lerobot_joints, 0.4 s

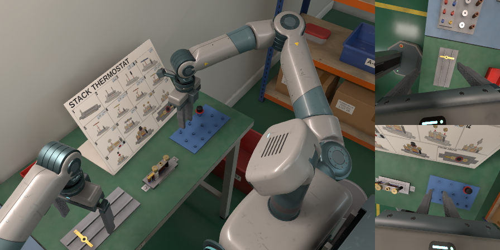R joints 116 38 -109 111 -72 81 55, 553 -180 91, 0 -1 -100, 22 -97 0, 34. L joints 118 61 -91 129 116 -99 5, 425 298 171, 0 0 -100, 90 43 0, 128. Torso joints 555. Base. Camera -79 407 1026, 49 -46 -74, -69 -72 -1
{"right_j1.pos": 116.2, "right_j2.pos": 37.7, "right_j3.pos": -109.5, "right_j4.pos": 110.9, "right_j5.pos": -71.9, "right_j6.pos": 80.6, "right_j7.pos": 55.2, "right_grip.pos": 26, "left_j1.pos": 118.4, "left_j2.pos": 60.7, "left_j3.pos": -91.3, "left_j4.pos": 128.5, "left_j5.pos": 115.7, "left_j6.pos": -99.4, "left_j7.pos": 5.5, "left_grip.pos": 100, "t1.pos": 554.7, "forward.pos": 0.0, "left.pos": 0.0, "turn_left.pos": 0.0}

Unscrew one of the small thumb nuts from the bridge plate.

{"right_j1.pos": 123.4, "right_j2.pos": 24.2, "right_j3.pos": -116.6, "right_j4.pos": 113.1, "right_j5.pos": -65.2, "right_j6.pos": 69.3, "right_j7.pos": 112.0, "right_grip.pos": 26, "left_j1.pos": 118.4, "left_j2.pos": 60.7, "left_j3.pos": -91.3, "left_j4.pos": 128.5, "left_j5.pos": 115.7, "left_j6.pos": -99.4, "left_j7.pos": 5.4, "left_grip.pos": 100, "t1.pos": 554.3, "forward.pos": 0.0, "left.pos": 0.0, "turn_left.pos": 0.0}
